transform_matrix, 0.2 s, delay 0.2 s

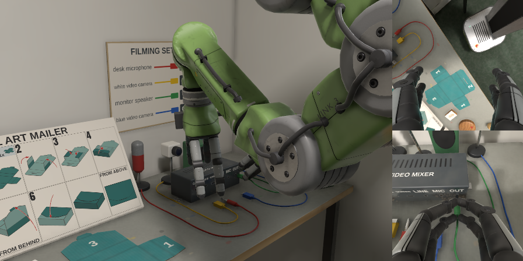R 677 -243 60, 65 12 -75, 18 -98 0, 0, tips 18 -5 145, 18 4 145, -18 7 147, -18 -9 147. L 358 151 241, 4 -12 -99, -90 43 -9, 126, tips 18 74 147, 18 -74 147, -18 -74 147, -18 74 147. Base. Camera -225 556 507, 81 -54 -24, -55 -83 0
right matrix: 0.737 0.178 0.652 0.677 0.132 -0.984 0.120 -0.243 0.663 -0.002 -0.749 0.060; gripper: 0.000; thumb: 0.018 -0.005 0.145; index: 0.018 0.004 0.145; middle: -0.018 0.007 0.147; ring: -0.018 -0.009 0.147
left matrix: -0.441 -0.897 0.040 0.358 -0.893 0.434 -0.118 0.151 0.088 -0.087 -0.992 0.241; gripper: 0.126; thumb: 0.018 0.074 0.147; index: 0.018 -0.074 0.147; middle: -0.018 -0.074 0.147; ring: -0.018 0.074 0.147
base: 0.000 0.000 0.000

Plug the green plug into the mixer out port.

right matrix: 0.728 0.178 0.662 0.694 0.131 -0.984 0.121 -0.240 0.673 -0.002 -0.740 0.062; thumb: 0.018 0.022 0.128; index: 0.018 -0.034 0.117; middle: -0.018 -0.034 0.115; ring: -0.018 0.033 0.116
left matrix: -0.441 -0.897 0.038 0.358 -0.893 0.434 -0.118 0.151 0.089 -0.086 -0.992 0.241
